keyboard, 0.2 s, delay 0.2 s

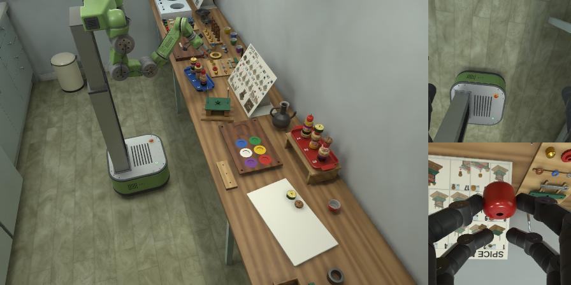R -51 1012 1787, 52 82 23, -41 0 91, 26, tips 18 -21 146, 18 21 147, -18 14 145, -18 -14 144. L -758 1133 2474, 0 100 0, 92 0 39, 126, tips 18 74 147, 18 -74 147, -18 -74 147, -18 74 147. Base. Camera 2141, 0 71 70, 100 0 0

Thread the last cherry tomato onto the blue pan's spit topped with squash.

R> a19 f15 w47 x15
